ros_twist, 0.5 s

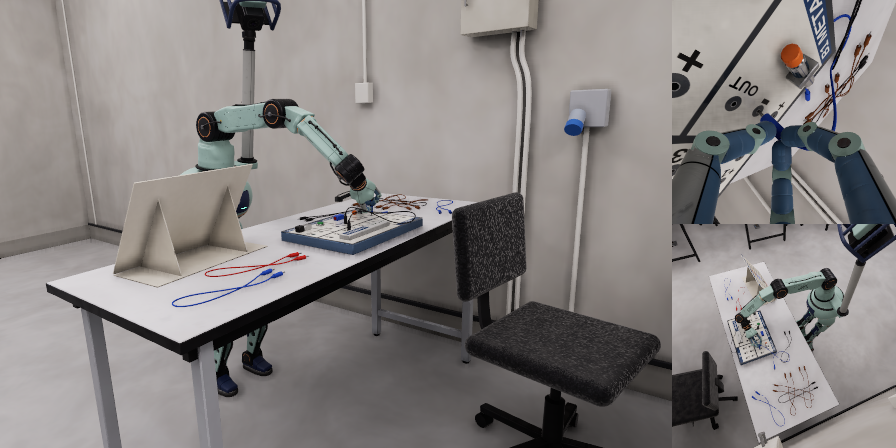R 591 194 832, -22 76 -61, -16 58 80, 5, tips 0 -17 147, 7 2 142, -7 2 142. Base. Camera 1603 -1239 1174, -62 75 -23, 78 63 -3

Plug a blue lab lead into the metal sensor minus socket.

twist: {linear: {x: 0.001, y: -0.004, z: -0.015}, angular: {x: -0.16, y: -0.04, z: 0.00}}
gripper: {position: 0.000}
thumb: {thumb_x: 0.000, thumb_y: 0.000, thumb_z: 0.000}
index: {index_x: 0.000, index_y: 0.000, index_z: 0.000}
middle: {middle_x: 0.000, middle_y: 0.000, middle_z: 0.000}
cmd_vel: {linear: {x: 0.000, y: 0.000}, angular: {z: 0.000}}
